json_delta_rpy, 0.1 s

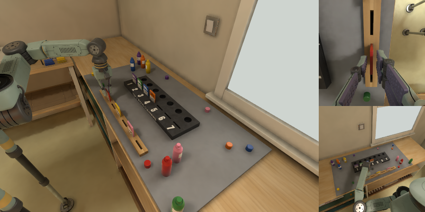R 600 169 88, 0 0 -100, -100 0 0, 20. Base. Camera 431 -614 606, 43 64 -64, 84 -54 2

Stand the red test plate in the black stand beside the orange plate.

{"arm": {"position": {"x": -0.2, "y": -0.1, "z": -1.0}, "grip": 0.00}}
